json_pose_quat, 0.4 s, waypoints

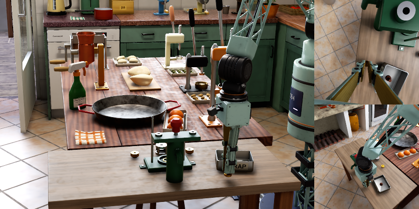R 641 579 815, 1 0 -100, 1 -100 0, 12. Camera 1190 2127 1562, -18 -93 -31, -98 18 1
{"arm": {"position": [0.641, 0.579, 0.815], "rotation": [0.001, -1.000, -0.004, -0.003], "gripper": 0.012}}

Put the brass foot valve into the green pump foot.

{"arm": {"position": [0.702, 0.456, 0.842], "rotation": [-0.001, -1.000, -0.004, -0.001], "gripper": 0.000}}
